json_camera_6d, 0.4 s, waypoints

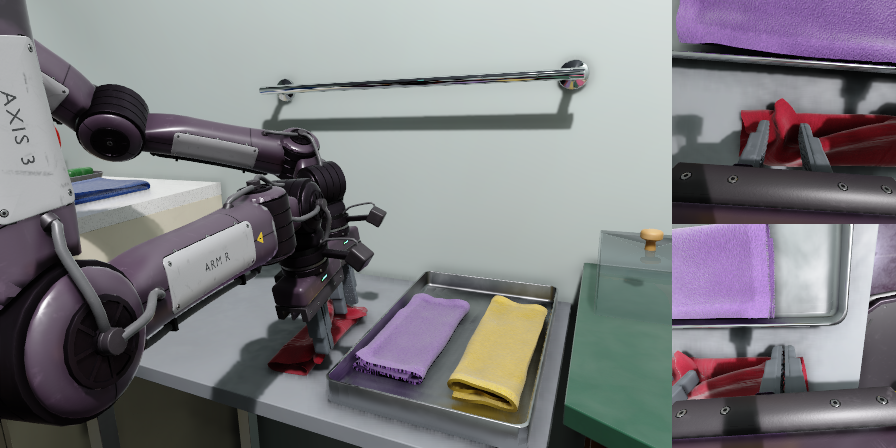R -18 168 705, 18 91 36, -42 41 -81, 2. L 17 134 861, 20 96 19, -47 27 -84, 32. Base. Camera 1104, -4 -97 -25
{"right": {"position": [-0.018, 0.168, 0.705], "rotation": [0.891, 0.004, -0.454, -0.417, 0.406, -0.813], "gripper": 0.002}, "left": {"position": [0.017, 0.134, 0.861], "rotation": [0.859, -0.079, -0.505, -0.470, 0.270, -0.841], "gripper": 0.032}, "base": [0.000, 0.000, 0.000]}

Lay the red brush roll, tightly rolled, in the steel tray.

{"right": {"position": [-0.017, 0.168, 0.705], "rotation": [0.891, 0.004, -0.454, -0.417, 0.406, -0.813], "gripper": 0.004}, "left": {"position": [0.038, 0.138, 0.852], "rotation": [0.858, -0.079, -0.507, -0.469, 0.277, -0.838], "gripper": 0.032}, "base": [0.000, 0.000, 0.000]}
